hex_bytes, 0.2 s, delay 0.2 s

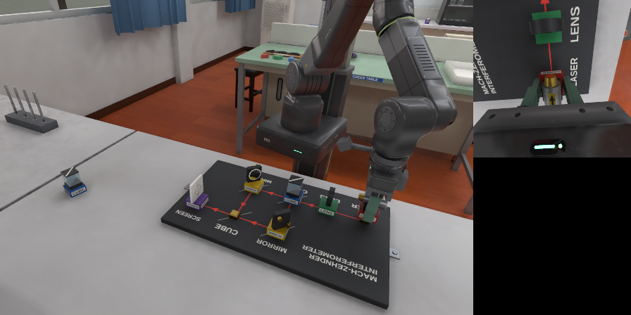R 310 436 489, 0 100 0, 42 0 91, 40. Camera 486, 1 53 85, 100 -3 0

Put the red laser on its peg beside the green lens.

8057FA806800800800B19
